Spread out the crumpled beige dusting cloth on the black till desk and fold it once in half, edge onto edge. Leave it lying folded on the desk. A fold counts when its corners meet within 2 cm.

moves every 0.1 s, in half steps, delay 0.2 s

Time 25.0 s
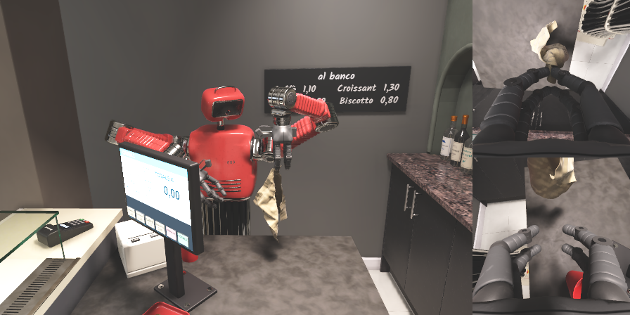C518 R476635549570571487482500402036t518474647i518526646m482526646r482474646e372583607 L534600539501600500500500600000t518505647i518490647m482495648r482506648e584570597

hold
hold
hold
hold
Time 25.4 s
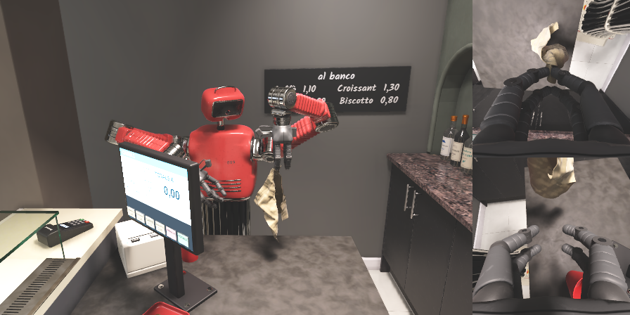C518 R476635549570571487482500402036t518474647i518526646m482526646r482474646e372583607 L534600539501600500500500600000t518505647i518490647m482495648r482506648e584570597

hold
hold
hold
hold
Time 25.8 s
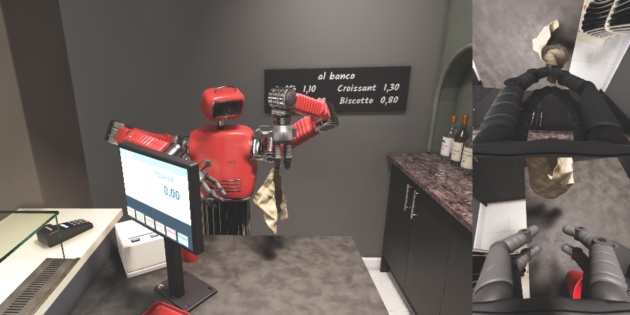C518 R476635549570571487482500402036t518474647i518526646m482526646r482474646e372583607 L534600539501600500500500600000t518505647i518490647m482495648r482506648e584570597

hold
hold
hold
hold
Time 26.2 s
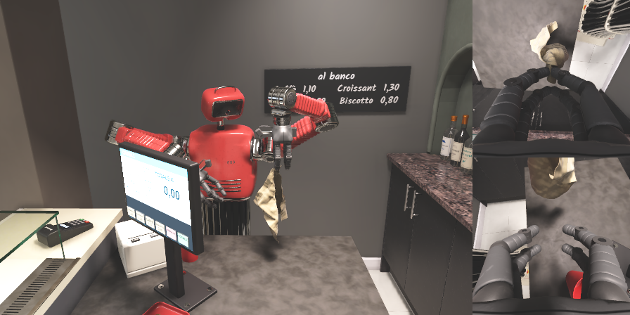C518 R476635549570571487482500402036t518474647i518526646m482526646r482474646e372583607 L534600539501600500500500600000t518505647i518490647m482495648r482506648e584570597

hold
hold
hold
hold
